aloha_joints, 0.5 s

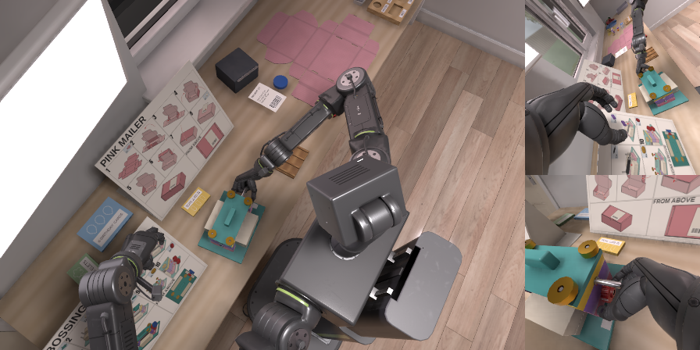R joints 65 62 -103 128 45 -26 94, 360 -73 38, -33 69 -65, 94 17 -30, 28, tips 12 11 104, 12 67 105, 5 37 62, -9 34 55, -18 33 49. L joints 135 74 -112 120 125 -68 -23, 401 221 324, 0 0 -100, -38 92 0, 40, tips 12 -13 104, 20 -66 105, 6 -66 105, -8 -34 55, -18 -33 50. Torso joints 680. Base. Camera 123 236 1178, 19 -34 -92, -85 -53 2
[2.349, 1.294, -1.959, 2.091, 2.176, -1.182, -0.408, 0.50, 0.012, -0.013, 0.104, 0.020, -0.066, 0.105, 0.006, -0.066, 0.105, -0.008, -0.034, 0.055, -0.018, -0.033, 0.050, 1.129, 1.088, -1.790, 2.233, 0.792, -0.455, 1.645, 0.35, 0.012, 0.011, 0.104, 0.012, 0.067, 0.105, 0.005, 0.037, 0.062, -0.009, 0.034, 0.055, -0.018, 0.033, 0.049, 0.680, 0.000, 0.000, 0.000]

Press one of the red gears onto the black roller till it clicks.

[2.349, 1.294, -1.959, 2.092, 2.176, -1.182, -0.408, 0.49, 0.013, -0.012, 0.104, 0.020, -0.066, 0.105, 0.006, -0.066, 0.105, -0.008, -0.034, 0.055, -0.018, -0.033, 0.050, 1.152, 1.113, -1.810, 2.230, 0.835, -0.433, 1.601, 0.35, 0.013, 0.011, 0.104, 0.012, 0.067, 0.105, 0.005, 0.037, 0.062, -0.009, 0.034, 0.055, -0.018, 0.033, 0.049, 0.680, 0.000, 0.000, 0.000]
